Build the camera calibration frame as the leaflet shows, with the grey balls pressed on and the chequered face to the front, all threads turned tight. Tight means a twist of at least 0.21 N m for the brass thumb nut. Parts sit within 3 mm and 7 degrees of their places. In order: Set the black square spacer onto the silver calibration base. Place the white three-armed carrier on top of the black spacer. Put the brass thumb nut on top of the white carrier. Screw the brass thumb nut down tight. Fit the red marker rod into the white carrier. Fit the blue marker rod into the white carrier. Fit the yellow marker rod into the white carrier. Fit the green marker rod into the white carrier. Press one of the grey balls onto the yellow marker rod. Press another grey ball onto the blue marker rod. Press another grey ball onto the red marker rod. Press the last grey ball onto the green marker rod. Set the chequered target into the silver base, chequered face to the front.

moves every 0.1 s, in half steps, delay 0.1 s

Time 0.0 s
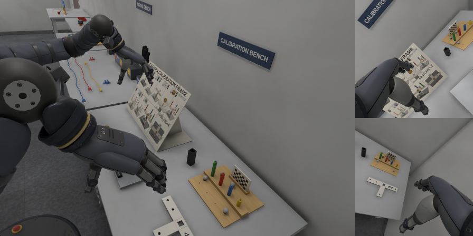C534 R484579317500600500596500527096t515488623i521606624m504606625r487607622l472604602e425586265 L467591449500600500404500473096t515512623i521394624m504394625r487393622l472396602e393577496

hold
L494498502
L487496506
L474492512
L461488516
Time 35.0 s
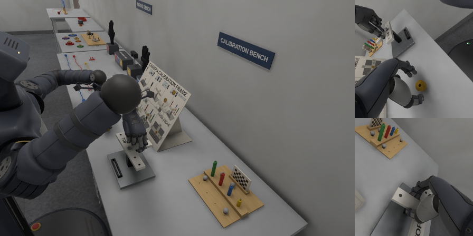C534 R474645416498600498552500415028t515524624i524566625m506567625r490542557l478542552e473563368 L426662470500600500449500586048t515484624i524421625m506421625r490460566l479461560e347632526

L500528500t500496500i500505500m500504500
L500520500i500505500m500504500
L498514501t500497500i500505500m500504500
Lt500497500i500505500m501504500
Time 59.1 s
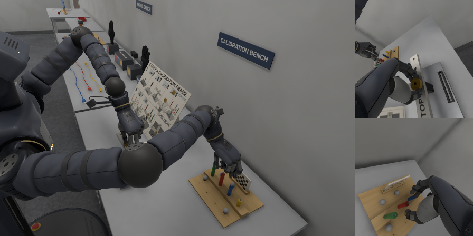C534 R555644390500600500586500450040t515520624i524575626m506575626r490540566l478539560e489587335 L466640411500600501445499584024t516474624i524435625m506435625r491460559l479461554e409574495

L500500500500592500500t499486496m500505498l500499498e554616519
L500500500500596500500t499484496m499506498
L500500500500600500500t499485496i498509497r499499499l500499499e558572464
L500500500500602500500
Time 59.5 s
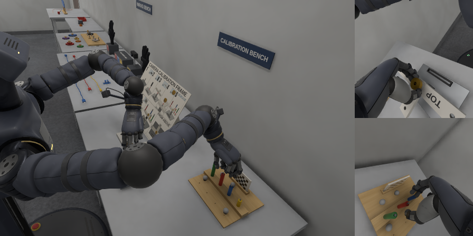C534 R555644390500600500586500450040t515520624i524575626m506575626r490540566l478539560e489587335 L466640412500600500511500599024t516473624i524434625m506434625r490459557l479459552e420595494

L500500500500602500500i498510497r499499499l500499499e558536429
L501500498500600500500e554514415
L501500498502600499500e544496410
L499500498502600499500m501507497r500498499
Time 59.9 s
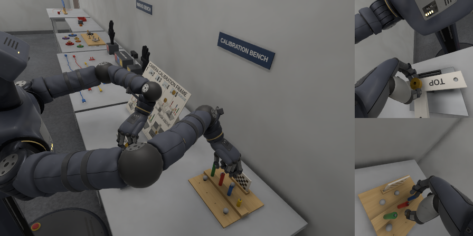C534 R555644390500600500586500450040t515520624i524575626m506575626r490540566l478539560e489587335 L466640412500600499575501566024t515472624i524434625m505434625r490458556l478458551e431600479

L499500498504600499500e531486407
L499500498504598499500t500488497i499509498e520470413
L500500500502584499500t500486497e507450425
L500500500502566499500t500488497i499508498m500506498e497442440
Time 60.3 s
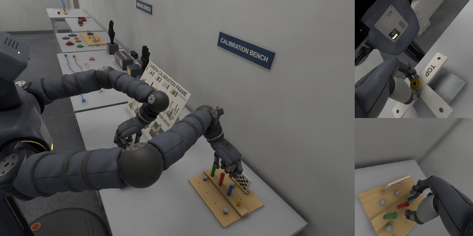C534 R555644390500600500586500450040t515520624i524575626m506575626r490540566l478539560e489587335 L466640411500600499600500503024t515473624i524434625m507434625r490457556l478458551e435594461

L500500500502538499500t500490498i499507499m500505499e493458462
L500500500500514500500
hold
hold
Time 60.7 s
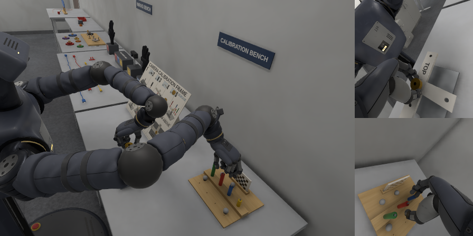C534 R555644390500600500586500450040t515520624i524575626m506575626r490540566l478539560e489587335 L466640411500600500599500486025t515474624i524435626m507434625r490457556l478458551e434589457

L500500500500490500500t500491498i499505498m500504498
L500500500500476500500t500497499i500502499m500501499e503516518
L500500500500454500500t500501500i500499500m500499500e503532539
L500500500500432500500t501502500i500498500m500498500
